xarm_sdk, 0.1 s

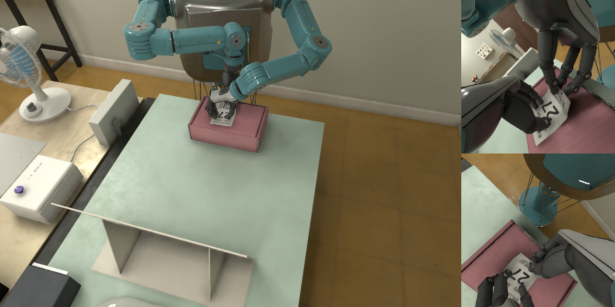R 436 -24 107, 63 -24 -74, -69 27 -67, 0, tips 16 39 125, 23 51 126, 3 53 125. L 493 -48 91, -2 -4 -100, 38 92 -4, 30, tips 15 -24 124, 21 -69 126, 4 -69 125. Base. Camera 1286 -83 850, -63 5 -78, 11 99 -3
right.set_servo_cartesian([436.5, -24.4, 107.0, -137.8, 0.3, -111.1])
right.set_gripper_position(0)
right.move_thumb(15.7, 39.2, 124.5)
right.move_index(22.8, 50.9, 125.8)
right.move_middle(3.3, 53.0, 125.1)
left.set_servo_cartesian([493.0, -48.3, 90.7, -177.5, 0.0, 157.6])
left.set_gripper_position(263)
left.move_thumb(15.1, -24.4, 124.1)
left.move_index(21.2, -69.0, 125.5)
left.move_middle(4.0, -69.2, 125.2)
base.move(0.0, 0.0, 0.0)

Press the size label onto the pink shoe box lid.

right.set_servo_cartesian([436.4, -25.4, 108.5, -138.0, 0.3, -111.6])
right.move_thumb(15.4, 39.9, 123.7)
right.move_index(22.2, 50.7, 125.5)
right.move_middle(3.6, 52.5, 124.5)
left.set_servo_cartesian([493.1, -48.0, 86.2, -177.5, -0.1, 157.6])
left.set_gripper_position(269)
left.move_thumb(14.9, -23.8, 124.4)
left.move_index(21.2, -68.9, 125.7)
left.move_middle(3.9, -69.8, 125.8)
base.move(0.1, -0.1, 0.0)
